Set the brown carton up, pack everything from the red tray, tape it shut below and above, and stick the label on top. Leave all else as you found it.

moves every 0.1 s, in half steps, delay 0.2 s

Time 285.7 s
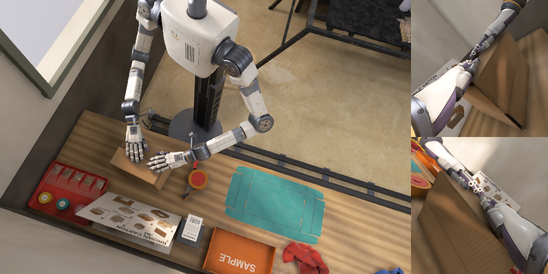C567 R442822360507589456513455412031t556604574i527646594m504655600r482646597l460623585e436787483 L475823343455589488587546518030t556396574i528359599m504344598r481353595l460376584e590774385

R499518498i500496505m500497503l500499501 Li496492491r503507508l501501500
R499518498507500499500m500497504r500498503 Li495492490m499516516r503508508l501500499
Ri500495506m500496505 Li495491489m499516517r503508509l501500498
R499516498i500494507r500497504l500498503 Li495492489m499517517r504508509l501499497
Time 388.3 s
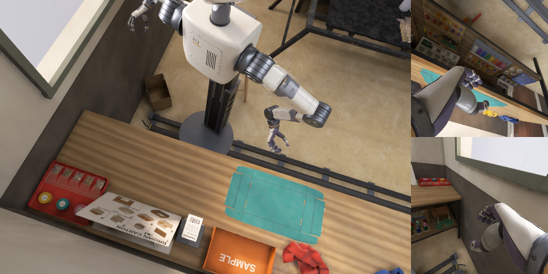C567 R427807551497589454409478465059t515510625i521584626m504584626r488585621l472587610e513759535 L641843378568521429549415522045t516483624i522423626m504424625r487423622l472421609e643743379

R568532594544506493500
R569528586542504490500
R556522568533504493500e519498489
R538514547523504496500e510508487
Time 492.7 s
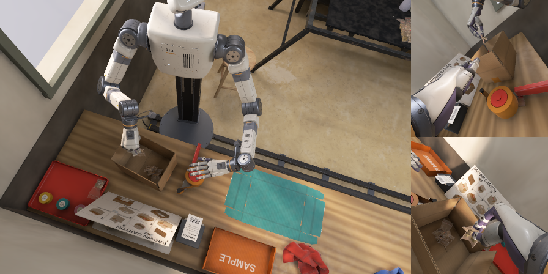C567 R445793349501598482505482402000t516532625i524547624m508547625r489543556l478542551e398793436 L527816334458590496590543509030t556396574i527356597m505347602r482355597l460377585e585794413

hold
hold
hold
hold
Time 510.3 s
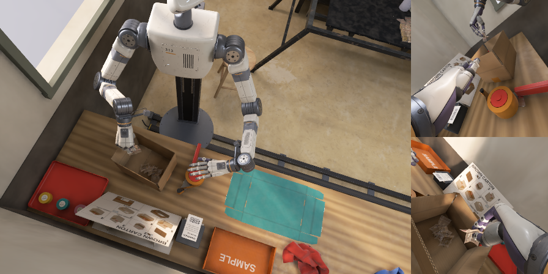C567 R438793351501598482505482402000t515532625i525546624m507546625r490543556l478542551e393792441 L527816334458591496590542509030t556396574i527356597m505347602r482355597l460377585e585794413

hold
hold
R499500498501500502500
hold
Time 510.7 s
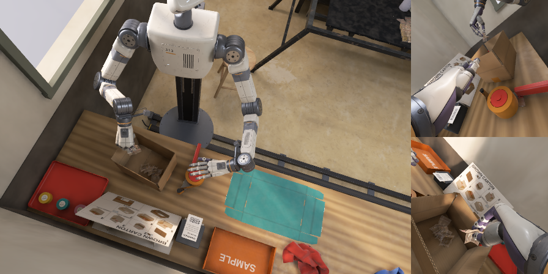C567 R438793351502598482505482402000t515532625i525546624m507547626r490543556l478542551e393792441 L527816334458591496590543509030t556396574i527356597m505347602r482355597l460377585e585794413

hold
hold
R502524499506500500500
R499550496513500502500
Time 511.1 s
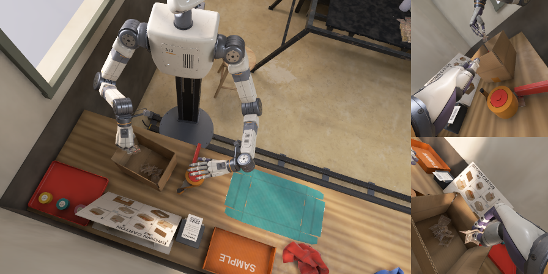C567 R437793351501599483505483402000t515532624i525546624m507547626r490543556l478542551e393791440 L527817334458591496590543509030t556396574i527356597m505347602r482355597l460377585e585794413

R499580493518500506500
R499602490522500507500
R499614490525502508500
R497610490525502508500
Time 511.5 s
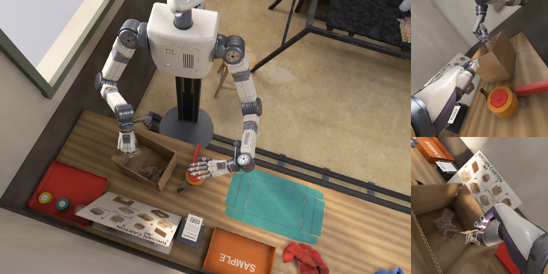C567 R437809350497600496506496400000t515532624i525546624m507547626r490543556l478542551e395793441 L527816334458591496590542509030t556396574i527356597m505347602r482355597l460377585e585794413

R498606491524500506500
R498596491522500504500
R499578493518502506500
R500560494512502505500
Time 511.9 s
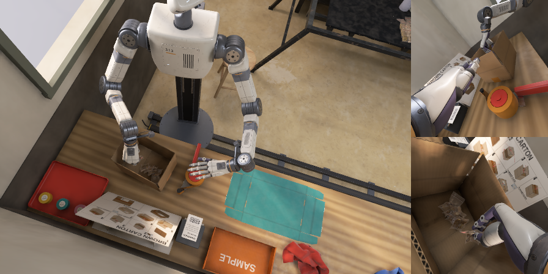C567 R437832349493599514505514401000t514532624i525546624m507547626r490543556l478542551e400795438 L527816334458591496590542509030t556396574i527356597m505347602r482355597l460377585e585794413

R500542497508500503500
R499528498507500502500i497495498
R499514498t502511497i499501500m499499498r500499502l500499501
Rt501502499i500512502m500511500r500499504l501498506
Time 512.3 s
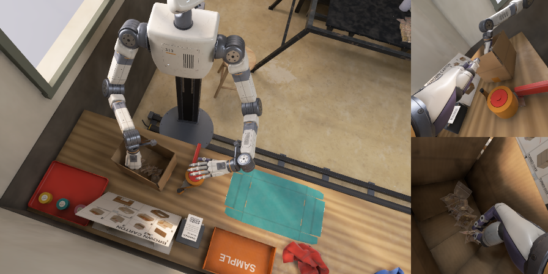C567 R436842348490597522504522403000t514532624i524546624m507547626r490543556l478542551e403796435 L527816334458591496590542509030t556396574i527356597m505347602r482355597l460377585e585794413

Rt501495500i500519501m500519500r501496507l501498505
Rt501493500i501520501m499519499r500498508l501499507
Ri500516500m499512500
Ri500507499m500504500l500500503
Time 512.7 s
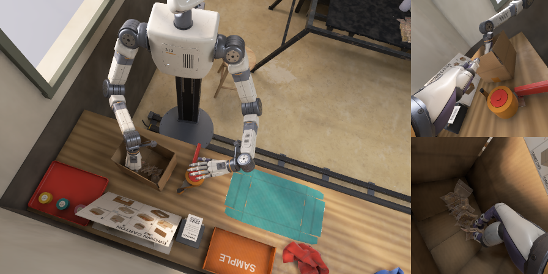C567 R436843348490597522504523403018t515529624i524561626m507564626r490540563l479539556e404796435 L527816334458591496590543509030t556396574i527356597m505347602r482355597l460377585e585794413

Rt500499500
Rr500500501
hold
hold
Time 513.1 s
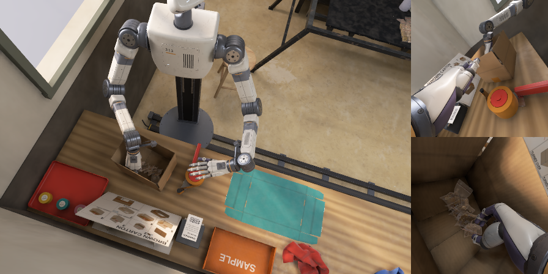C567 R436843348490597522503522403027t515526624i524568625m507568625r490540566l478539559e404796435 L527816334458591496590543509030t556396574i527356597m505347602r482355597l460377585e585794413

hold
hold
hold
R501486502496500498500
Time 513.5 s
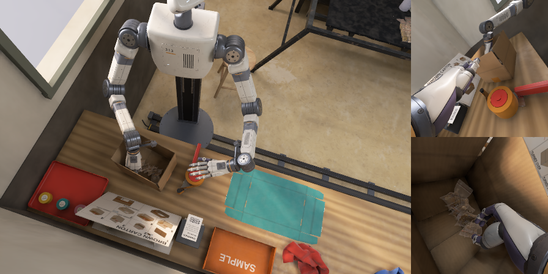C567 R436843348490597522503522403027t515526624i524568625m507568625r490540566l478539559e404796435 L527816334458591496590543509030t556396574i527356597m505347602r482355597l460377585e585794413

R500468503493500498500
R500442506486500496500
R501420507482498494500
R502400511476498494500
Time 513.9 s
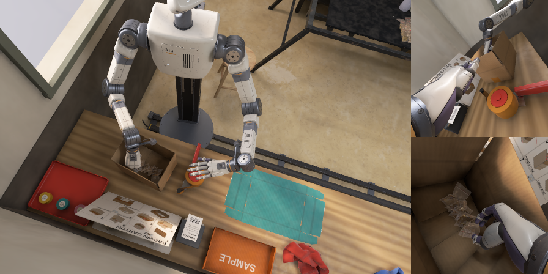C567 R436836348492598516504517401027t515526624i524568625m507568625r490540566l478539559e402796437 L527817334458590496590543509030t556396574i527356597m505347602r482355597l460377585e585794413

R502386511472500492500
R502382511471500491500
R499380511472498492500e469484510
R492392512476498494500
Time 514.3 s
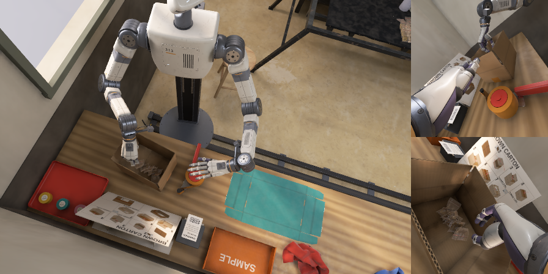C567 R437812350497600496505496400027t515526624i524568625m507568625r490540566l478539559e396794442 L527816334458590496590543509030t556396574i527356597m505347602r482355597l460377585e585794413

R484404512482500494500
R479432510
R480460507497500500500
R487482503
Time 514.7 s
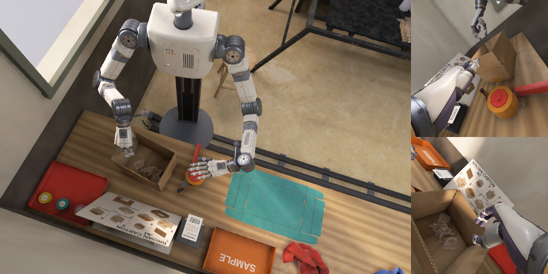C567 R434792352501599483505483402027t515526624i524568625m507568625r490540566l478539559e390790442 L527816334458590496590543509030t556396574i527356597m505347602r482355597l460377585e585794413

hold
hold
hold
hold
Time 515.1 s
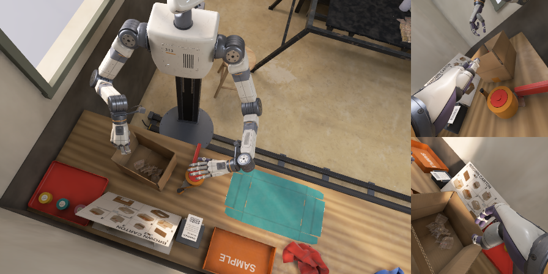C567 R433790352501598482505482402027t515526624i524568625m507568625r490540566l478539559e389789442 L527816334458591496590543509030t556396574i527356597m505347602r482355597l460377585e585794413

R500500500
B500499501
B499494509
B497484525
B495472542
B493463555
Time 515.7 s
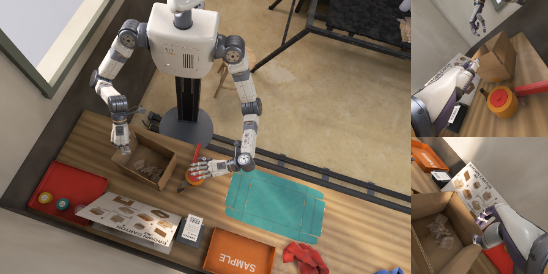C567 R434790351501598483507483402027t515526624i524568625m507568625r490540566l478539559e387789439 L528817335458590495590543511030t556396574i527356597m505347602r482355597l460377585e584794417

B490458563
B487457564
B486461560
B488469550
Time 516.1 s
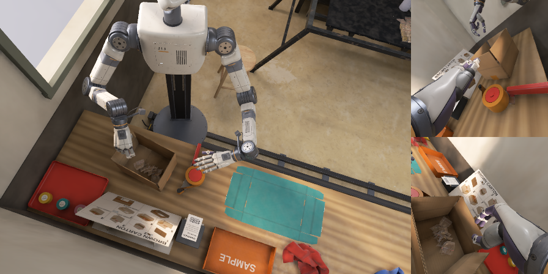C567 R438790347504598483524483404027t515526624i524568625m507568625r490540566l478539559e377789426 L534816347459591488587543526030t556396574i527356597m505347602r482355597l460377585e575794439

B491479535
B494490518
hold
hold
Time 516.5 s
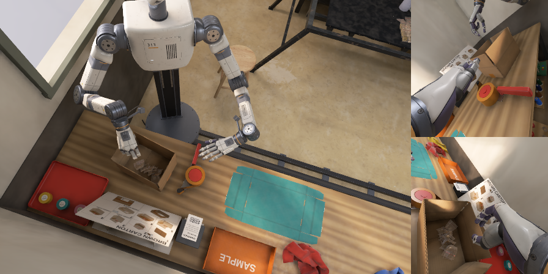C567 R443790347506598484537482409027t515526624i524568625m507568625r490540566l478539559e373789418 L538816360461591482582542538030t556396574i527356597m505347602r482355597l460377585e568794454

hold
hold
hold
hold
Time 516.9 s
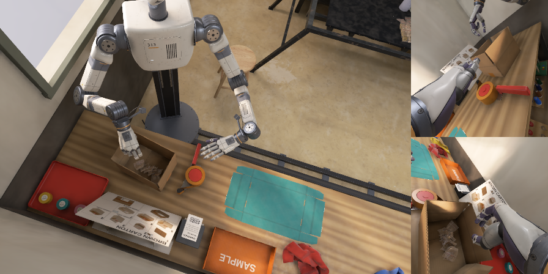C567 R444790347506598484537483409027t515526624i524568625m507568625r490540566l478539559e373789418 L539817360461590482582543538030t556396574i527356597m505347602r482355597l460377585e569794454

hold
hold
hold
hold
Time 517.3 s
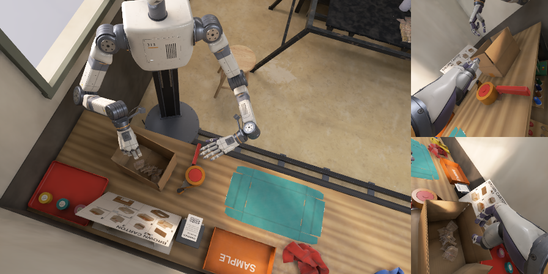C567 R444790347506598484537483409027t515526624i524568625m507568625r490540566l478539559e373789418 L539816360461591482582543538030t556396574i527356597m505347602r482355597l460377585e569794454

R500502500 L500502500
R500512500e500512500 L500512500e500512500
R500526500e500526500 L500526500e500526500
R500532500e499534498 L500532500e500534500
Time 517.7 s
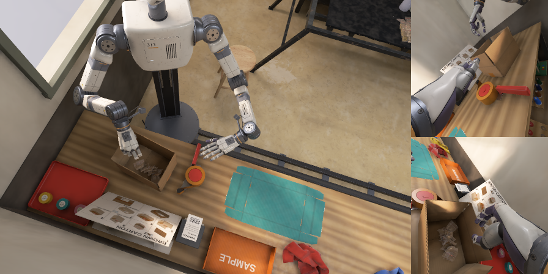C567 R443790347506598484537482409027t515526624i524568625m507568625r490540566l478539559e373790418 L539817360461591482582542538030t556396574i527356597m505347602r482355597l460377585e569794454

R500528500e500530497 L500528500e500530500
R500514500 L500514500
hold
hold
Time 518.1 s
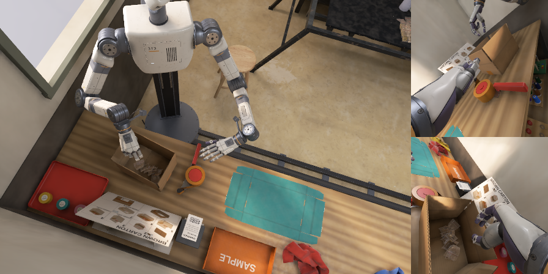C567 R444797347506598484537483409027t515526624i524568625m507568625r490540566l478539559e373796418 L539823360461591482582543538030t556396574i527356597m505347602r482355597l460377585e569800454

hold
hold
hold
Re519516507
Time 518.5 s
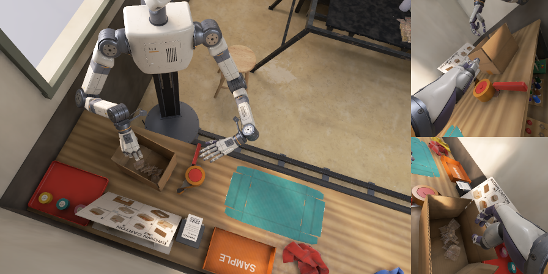C567 R444796347506598484537483409027t515526624i524568625m507568625r490540566l478539559e373796418 L539823360461591482582543538030t556396574i527356597m505347602r482355597l460377585e569800454

Re543534516
Re555540521 L500500500
Re559536520
Re553528518
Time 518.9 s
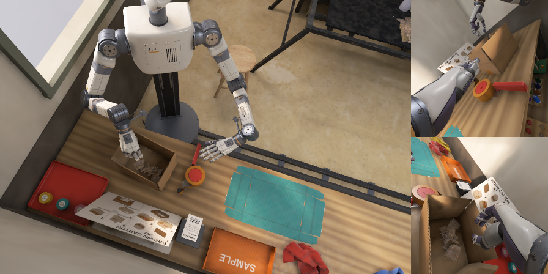C567 R444796347507598484537483409027t515526624i524568625m507568625r490540566l478539559e380801421 L539823360461591482582543538030t556396574i527356597m505347602r482355597l460377585e569800454

hold
hold
R495500497500502500500t500499500i500501500m500501500
R478500484502510499500t500487500i500513500m500513500
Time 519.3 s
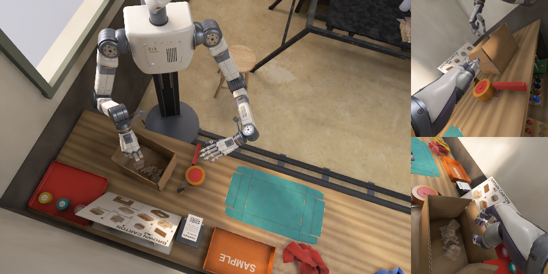C567 R444797347506598484537483409027t515526624i524568625m507568625r490540566l478539559e387805424 L539823360461591482582543538030t556396574i527356597m505347602r482355597l460377585e569800454

R456500467504522499500t500478500i500522500m500523500
R426498445507536496500t500480500
R402500432510546494500
R389502429510548494500
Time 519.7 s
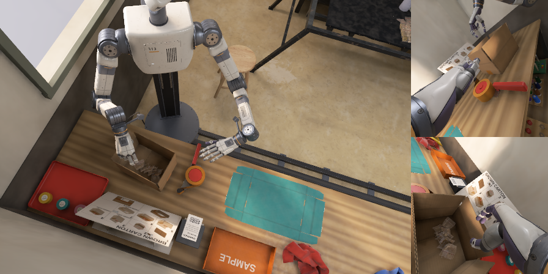C567 R434796340506599486522485403064t515508624i524586626m507587626r490540566l478539559e386804421 L539823360461590482582543538030t556396574i527356597m505347602r482355597l460377585e569800454

R383504432510548494500
R383508435509544495500
R383512437509540495500
R379518443510538497500
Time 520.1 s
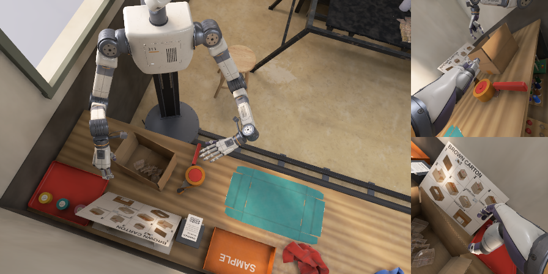C567 R410797326507599492487493401072t515504624i524590625m507591625r490540566l478539559e385800415 L539823360461591482582543538030t556396574i527356597m505347602r482355597l460377585e569800454

R378524447510534497500
R379530451510528497500
R377536455509524498500
R381542460506518498500
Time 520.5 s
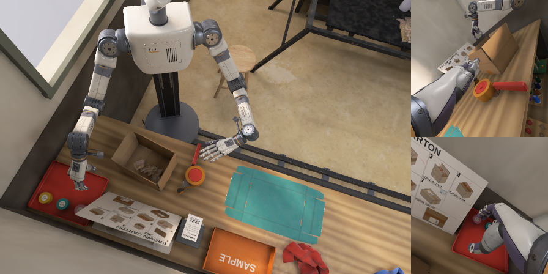C567 R384803314510600499462503407072t515504624i524590625m507591625r490540566l478539559e381795409 L539823360461590482582543538030t556396574i527356597m505347602r482355597l460377585e569800454

R382550464504512502500
R382556470503508503500
R386562475500502506500
R386566482495496510500
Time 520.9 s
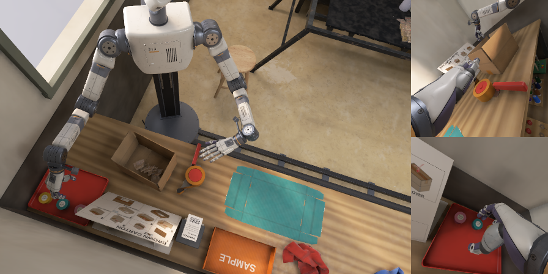C567 R358813306511599502453507412072t515504624i524590625m507591625r490540566l478539559e375788405 L539823360461590482582543538030t556396574i527356597m505347602r482355597l460377585e569800454

R389568488493494514500
R388570493490492519500
R394568496487490525500
R412558502488490526500
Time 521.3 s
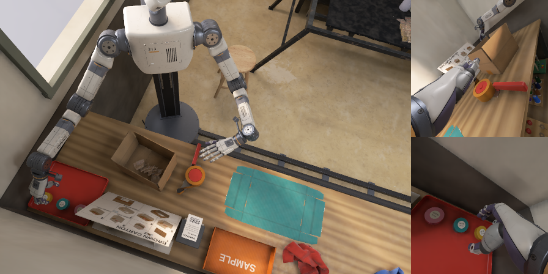C567 R334827302502600499456500410072t515504624i524590625m507591625r490540566l478539559e370783403 L539823360461591482582543538030t556396574i527356597m505347602r482355597l460377585e569800454

R439538503491492521500
R470520502495496512500
R490506501
hold
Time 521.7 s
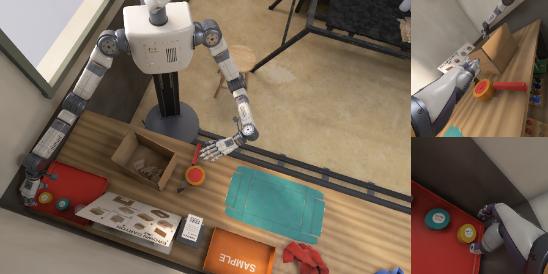C567 R320836302489599492462489408072t515504624i524590625m507591625r490540566l478539559e368781403 L539823360461591482582543538030t556396574i527356597m505347602r482355597l460377585e569800454

hold
hold
R500510500e501512502 L500510500e500510500
R500522500e501524502 L500522500e500522500
R500526500e498528501 L500526500e500528500
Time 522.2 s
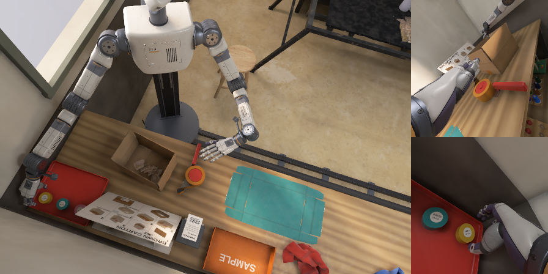C567 R319837302489599492462488408072t515504624i524590625m507591625r490540566l478539559e368782403 L539823360461591482582543538030t556396574i527356597m505347602r482355597l460377585e569801454

R500518500e498520501 L500518500e500520500
R500506500
hold
hold
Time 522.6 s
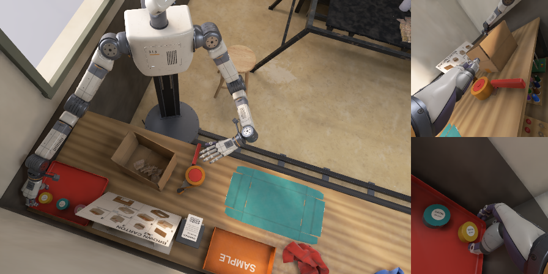C567 R320841303489599492462488408072t515504624i524590625m507591625r490540566l478539559e367786403 L539828360461591482582543538030t556396574i527356597m505347602r482355597l460377585e569805454

hold
hold
R499514496
R498528491
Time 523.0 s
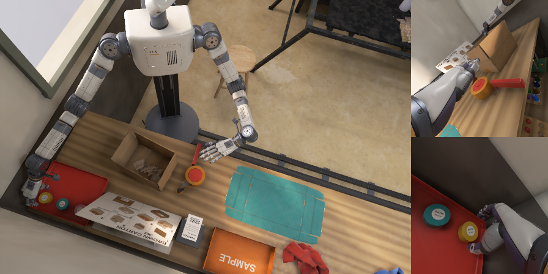C567 R320841303489599492462488408072t515504624i524590625m507591625r490540566l478539559e368786403 L539828360461591482582543538030t556396574i527356597m505347602r482355597l460377585e569805454

R498540491498498501500
R499542493
R499536496
R500524497
